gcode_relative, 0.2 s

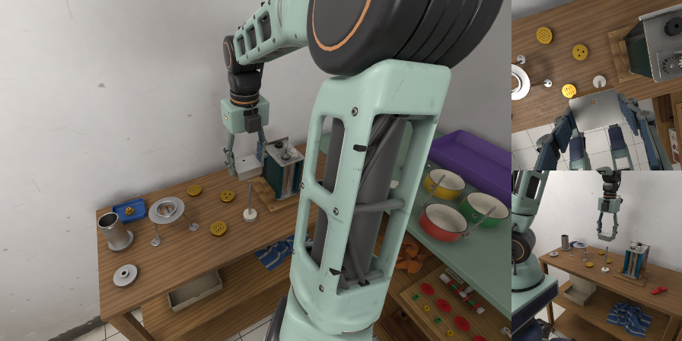R 456 -128 237, 0 1 -100, -3 -100 -1, 71. Base. Camera -6 95 668, 66 -36 -66, -48 -88 0

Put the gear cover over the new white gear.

G91 G1 X7.6 Y-45.0 Z15.7 A0.0 B0.0 C0.0 S63.1
